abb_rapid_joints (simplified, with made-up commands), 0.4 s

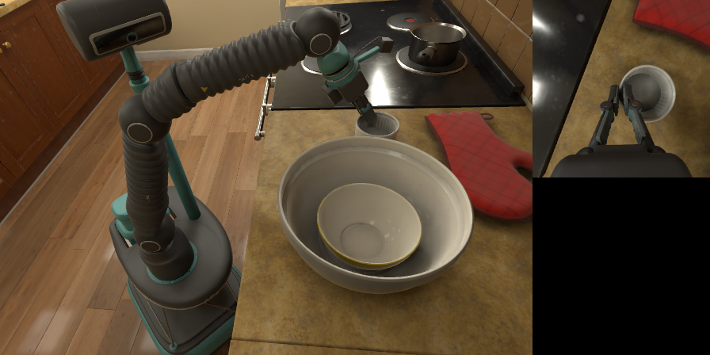R joints -52 11 63 7 75 163, 408 487 958, 22 48 -85, 93 -37 3, 7. Torso joints 150. Camera 746 -34 1383, -58 39 -72, 63 77 -9
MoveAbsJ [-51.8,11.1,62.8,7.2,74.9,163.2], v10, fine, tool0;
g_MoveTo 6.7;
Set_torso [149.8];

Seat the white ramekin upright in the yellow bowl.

MoveAbsJ [-51.4,12.1,57.1,5.6,79.2,163.7], v80, fine, tool0;
g_MoveTo 0.0;
